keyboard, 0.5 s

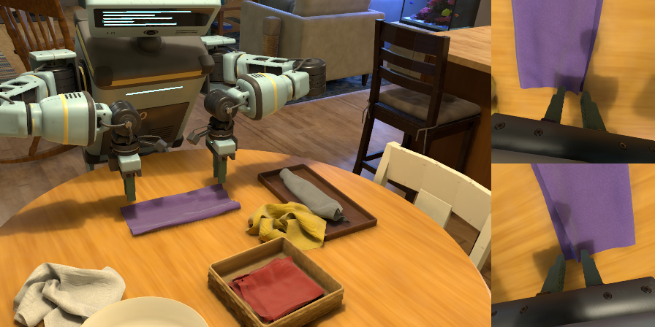R -265 663 1066, 1 100 -1, 38 -1 -92, 26. L -40 662 1175, 1 100 -2, -38 2 93, 26. Base. Camera 717, 2 47 88, 100 -5 0

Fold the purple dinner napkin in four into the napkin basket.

R> d3 r18 w2 e2 L> r18 i1 e1
